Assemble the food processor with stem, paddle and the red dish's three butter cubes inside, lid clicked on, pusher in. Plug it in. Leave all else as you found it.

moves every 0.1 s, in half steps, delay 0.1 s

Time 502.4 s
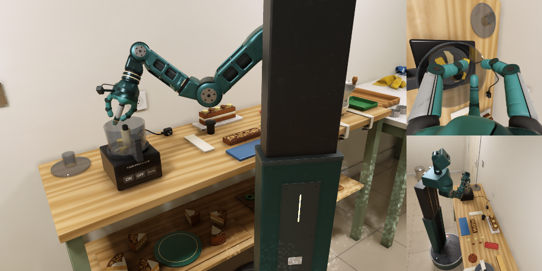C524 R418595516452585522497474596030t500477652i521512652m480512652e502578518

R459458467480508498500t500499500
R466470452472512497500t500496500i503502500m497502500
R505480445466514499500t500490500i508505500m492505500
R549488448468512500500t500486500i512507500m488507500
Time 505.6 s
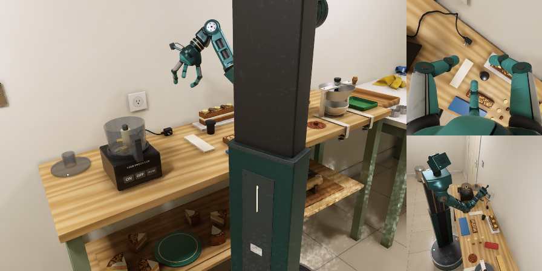C524 R480586597469591527581511557066t500459653i535520652m465520653e542583557

B501499435
R498500499 B501499442
B501499449
B500499458
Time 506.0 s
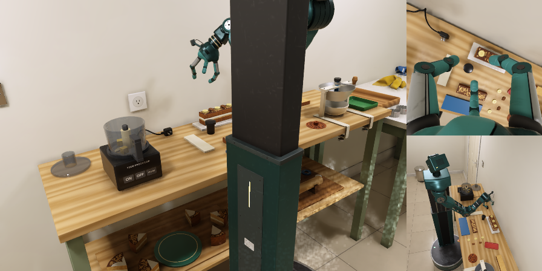C524 R497586609473591531589511544066t500459653i535520652m465520653e551583560

B500499467
B500499476
R498500499500498500500 B500499486
R497500498 B499499494
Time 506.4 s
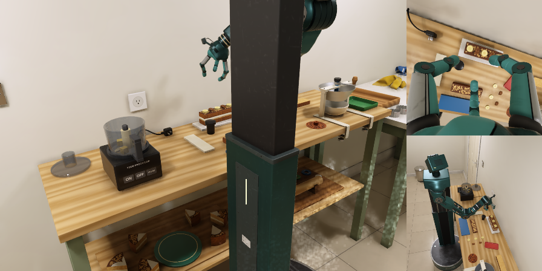C524 R507586615476591534593511536066t500459653i535520652m465520653e557583561

B493499499
B484499500
B474499496
B465500490
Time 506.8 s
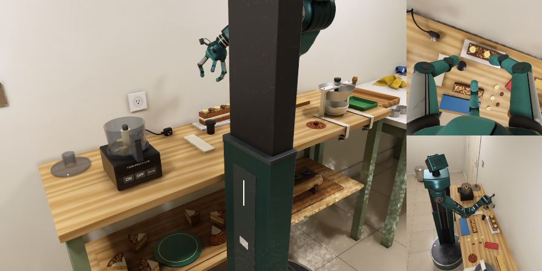C524 R502586612475591533592512538066t500459653i535520652m465520653e554583560

B457500488
B449501489
B442501490
B437501490
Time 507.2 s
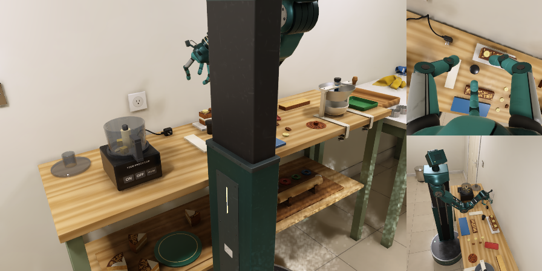C524 R484586600475591533592511537066t500459653i535520652m465520653e535583547

B432502492
B429502492
B428502494
B428502496
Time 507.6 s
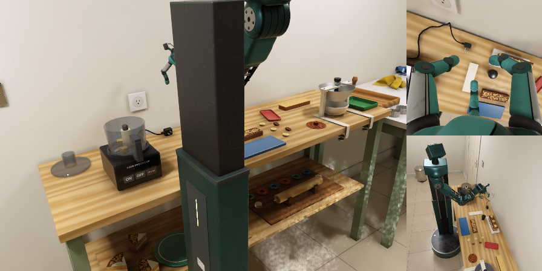C524 R464586587476591533592511537066t500459653i535520652m465520653e518583535

B429502497
B432502498
B436502500
B441502501
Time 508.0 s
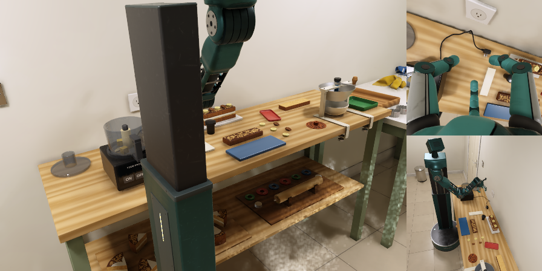C524 R440586572476591534593511535066t500459653i535520652m465520653e493583520

B447502502
B455501503
R505500503 B464501504
B473501503
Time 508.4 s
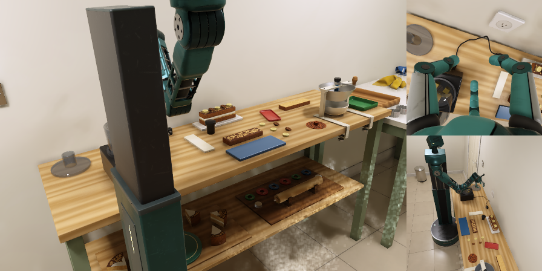C524 R420586560477591534593511535066t500459653i535520652m465520653e471583506

B483501502
B492501502
hold
hold
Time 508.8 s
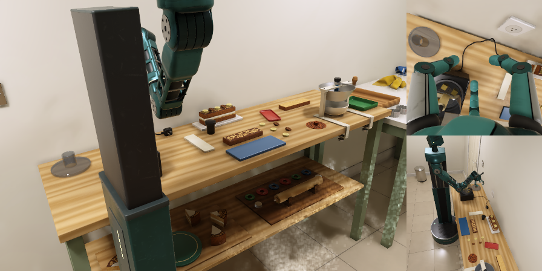C524 R416586558476591534593511536066t500459653i535520652m465520653e467583504

hold
hold
hold
hold
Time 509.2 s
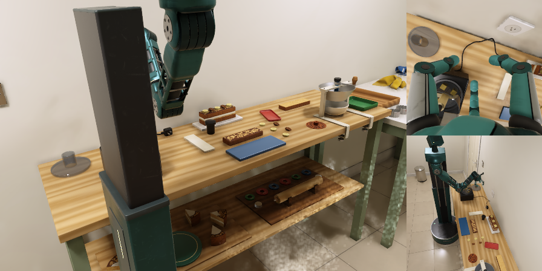C524 R417586558476591534593511536066t500459653i535520652m465520653e467583504

hold
hold
R502504501 B500500500
R500514500e500516500
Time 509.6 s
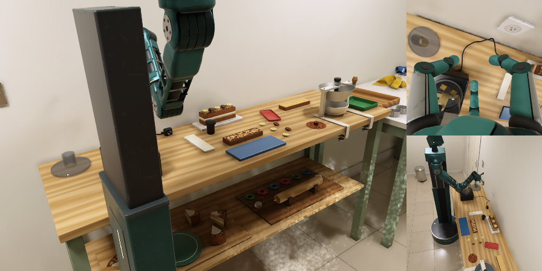C524 R417586558476591534593511536066t500459653i535520652m465520653e467583504

R498532499e500532500
R498546499e501544498
R500552500e502548497
R502550501e502548497
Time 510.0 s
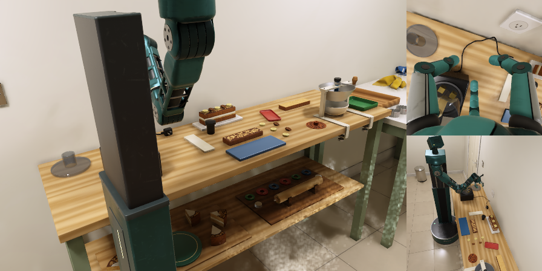C524 R417593558476591534593511536066t500459653i535520652m465520653e467588503

R502544501e501544498
R500540500e500542500
R501534498e498540503
R501520498e496528507
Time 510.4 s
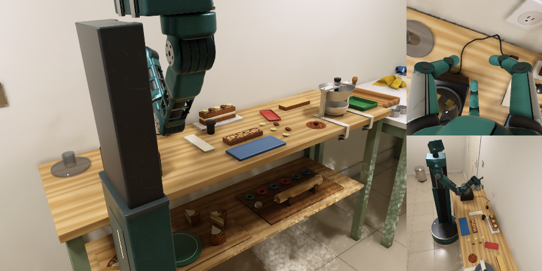C524 R417603558476591534593511536066t500459653i535520652m465520653e467598503

R500506500
hold
hold
hold
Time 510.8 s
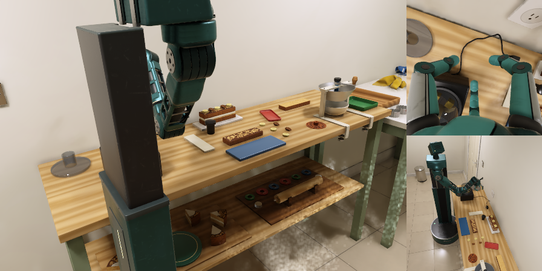C524 R417604558476591534593511536066t500459653i535520652m465520653e467601504

R500496500
R495476501
R488452505498502499500
R471430511497504501500
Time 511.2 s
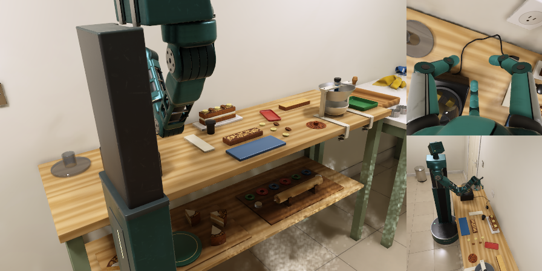C524 R416601558476591534593511536066t500459653i535520652m465520653e466600505

R450418517496506502500
R433416519496508502500
R421420516497510505500
R412428511499512509500
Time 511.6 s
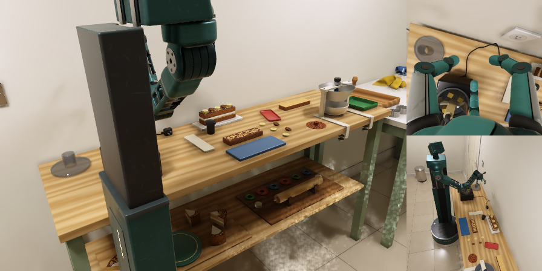C524 R403583562477592532595514530066t500459653i535520652m465520653e454584514

R406436502502512513500
R403446492501514514500
R400456481498514515500
R400470464494514515500
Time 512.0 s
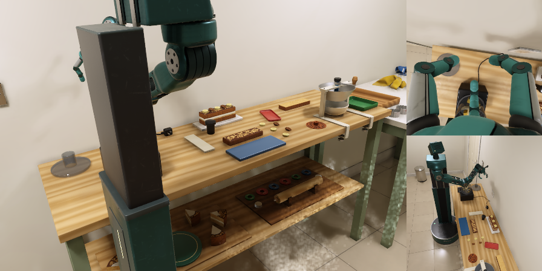C524 R382571560472590534595523520066t500459653i535520652m465520653e442574512

R404488450492516514500
R415512436485516510500
R430536426478514501500
R449558428475512492500
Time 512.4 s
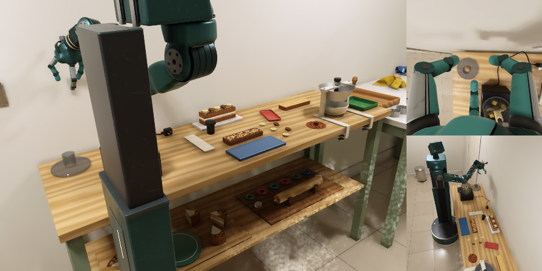C524 R364572548470592527595529506066t500459653i535520652m465520653e433573504

R465574438473510482500
R478588447472508477500
R486596457475506476500
R492604467479506476500
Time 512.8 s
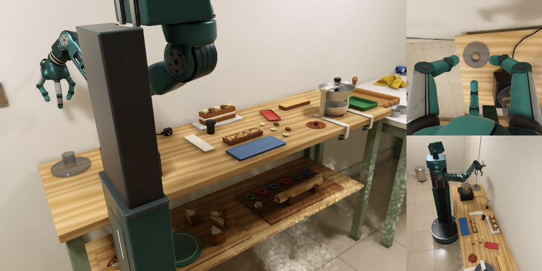C524 R360588536484598512599517497066t500459653i535520652m465520653e429574499

R495608474484504479500
R496610479488502486500
R498608487492502490500
R501596494497502494500
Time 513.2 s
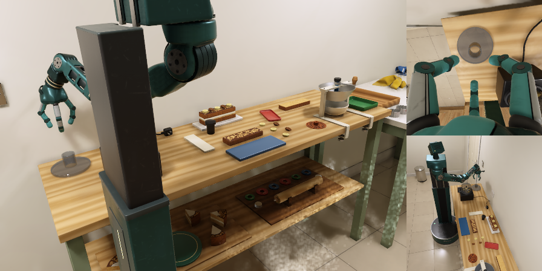C524 R359613531499600501600501493066t500459653i535520652m465520653e429578495

R502580497
R501558498500500500500
R498540499
R500520500
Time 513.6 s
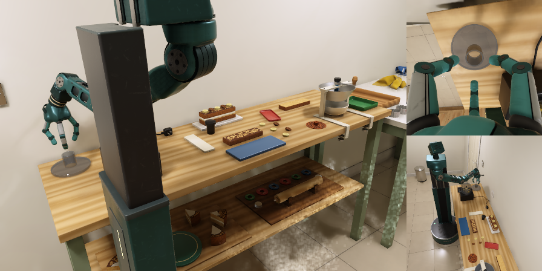C524 R359626530500600500600500492066t500459653i535520652m465520653e431581493

hold
hold
hold
R500518500t500503499i497498499m504498499
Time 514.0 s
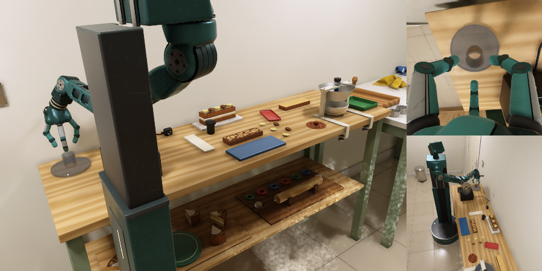C524 R359627530500600500600500492066t500459653i535520652m465520653e431582493

R500538500t500512497i486492496m514492496
R502552501t500504499i495497499m505497499
R501552503t500498501i502501501m497502501
R502552501t500495502m493504502
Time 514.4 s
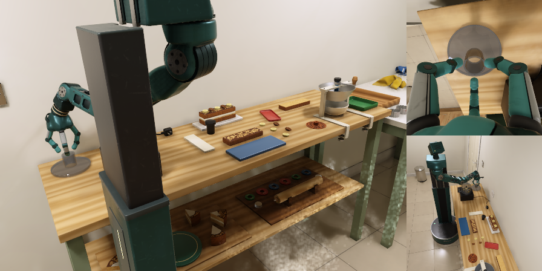C524 R359635531500600500600500492049t500465651i528516651m473516651e432583493

R500552500
R500546500
R500534500
R500518500
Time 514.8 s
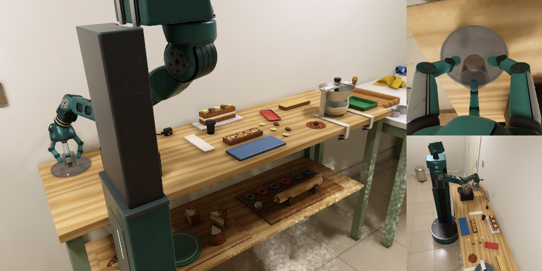C524 R359645531500600500600500492060t500461653i533519652m467519652e432583493

R500508500
hold
Rt500503500i498499500m502499500
Rt500505500i493496500m507496500
Rt500505500i492495500m509495500
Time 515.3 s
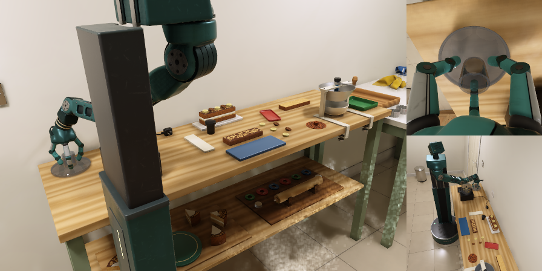C524 R359647531500600500600500492058t500463653i532519652m467519652e432583493

Rt500505500i496498500m504498500
Rt500505500i497498500
Rt500504499i494497498m506496498
Rt500518492i476486488m525486488
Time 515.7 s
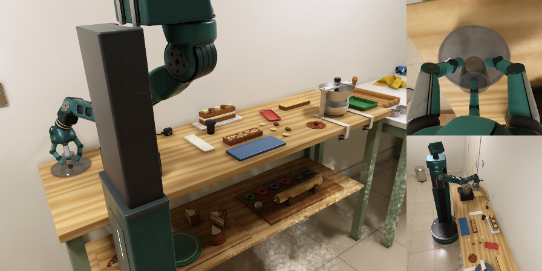C524 R359647531500600500600500492047t500469653i527515652m472516653e432583493

Rt500531484i462478475m539477474
Rt500533482i460477471m541476470
Rt500532483i462478472m540477471
Rt500530484i463479474m539477473
Ri464479475
Rt500530485m538478474
R500494500
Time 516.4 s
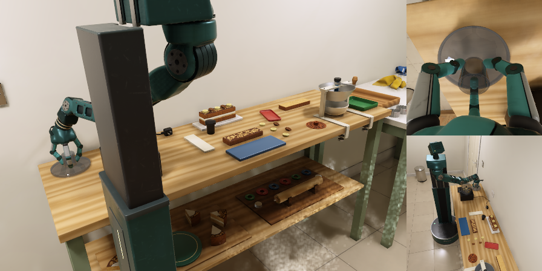C524 R359647531500600500600500492041t500471651i524514651m474515652e432583493

R500476500
R500456500
R500432500
R501414498
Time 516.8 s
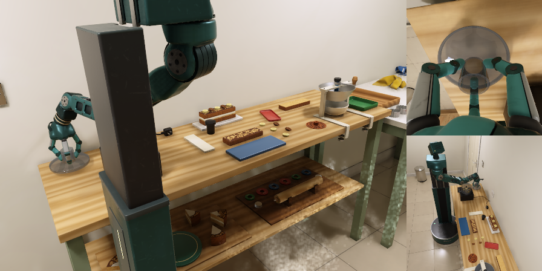C524 R359641531500600500600500492041t500471651i524514651m474515652e432584493

R503402499t500529485
R503396499498498499500
R504394500498496499500
R505394499m539478473
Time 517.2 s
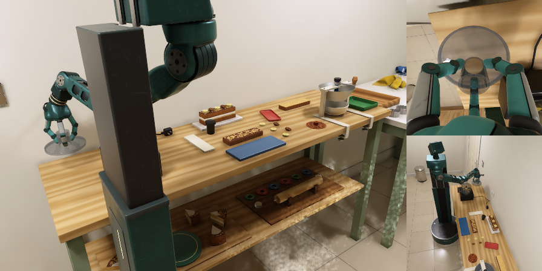C524 R359621531500600500600500493041t500471651i524514651m474515652e431581494

R506396497500496500500
R508396498500494500500
R513400498498490499500
R515406497498488499500
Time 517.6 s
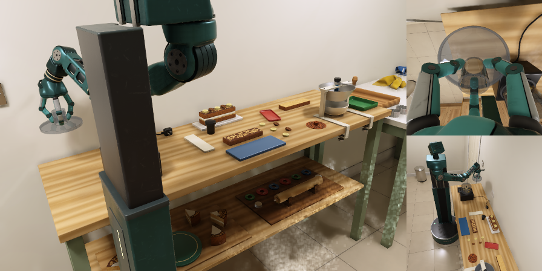C524 R361599530499600500600501497041t500471651i524514651m474515652e428574496

R520426498501486498500
R521446496501484498500
R515472495
R505488496498496499500
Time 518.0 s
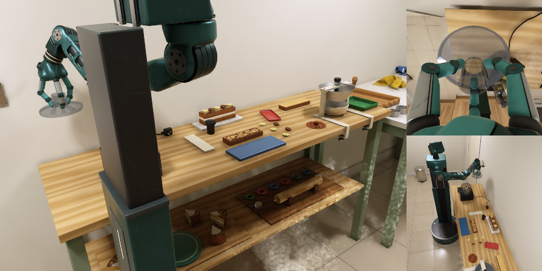C524 R365585530500600500600500507041t500471651i524514651m474515652e426566500

R501500498
hold
hold
hold
B502500500
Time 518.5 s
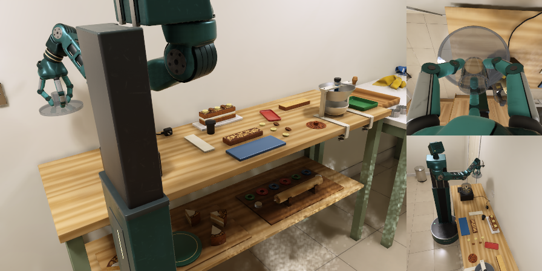C524 R365585529501600500600499508041t500471651i524514651m474515652e426565500

B509500499
B520500497
B531500495
B541500493
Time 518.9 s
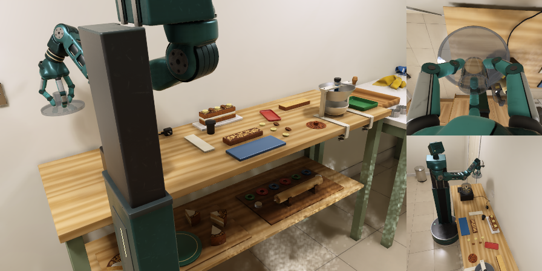C524 R367585531501600500600499508041t500471651i524514651m474515652e429565502

B549500492
B557499491
R502498501 B563499490
B567499491
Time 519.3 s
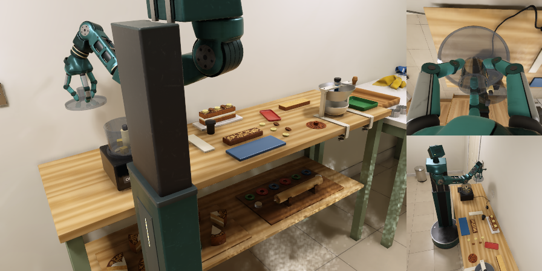C524 R390585546501600500600499505041t500471651i524514651m474515652e454565517

B569499492
B571499491
B571499491
Ri463480475 B568500492
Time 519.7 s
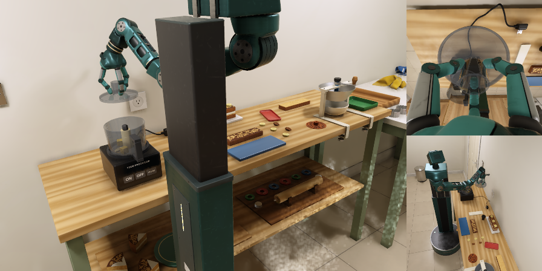C524 R414585561501600500600499503041t500471651i524514651m474515652e474565529

B564500492
B559500492
Ri463480475 B551499492
Ri463480475 B543500494
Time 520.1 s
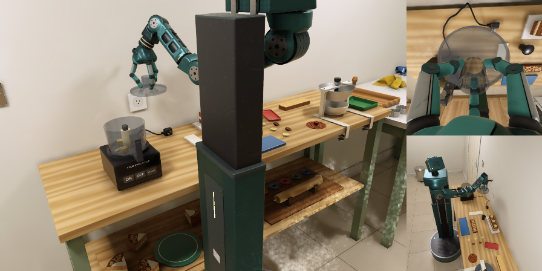C524 R441585577500600499600500501041t500471651i524514651m474515652e499565543

Ri463480475 B533500496
Ri463480475 B524500497
Ri463480475 B513500497
Ri463480475 B504500502
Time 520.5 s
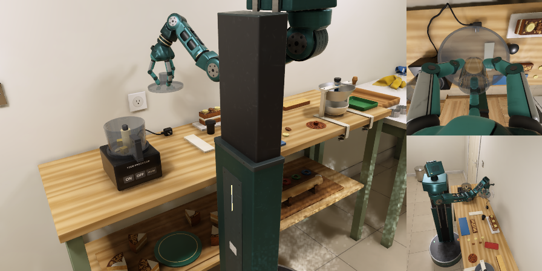C524 R456585585500600499600500499041t500471651i524514651m474515652e513565550

Ri463480475 B500500513
Ri463480475 B502500527
R498500496i463480475 B504500541
Ri463480475 B506500553
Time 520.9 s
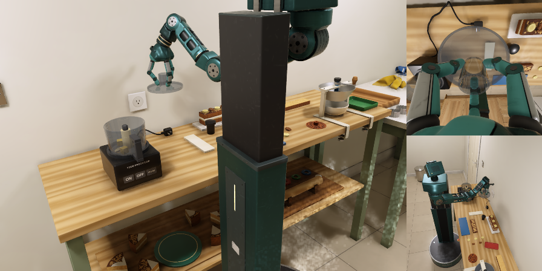C524 R453585582501600500600499502041t500471651i524514651m474515652e513565549

R503498499i463480475 B507500563
Ri463480475 B507500570
Ri463480475 B507500575
Ri463480475m539477473 B508500579
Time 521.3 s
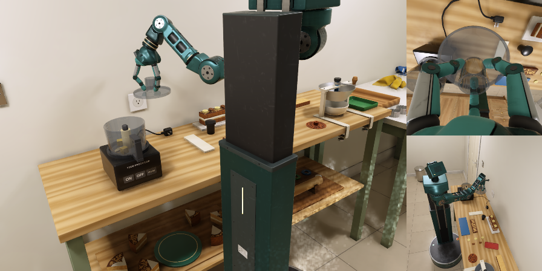C524 R441585564501600500598500519041t500471651i524514651m474515652e505565542

Ri463480475m539477473 B509500579
Ri463480475m539477473 B508500577
Ri463480475 B507500572
Ri463481475m538477473 B506500565
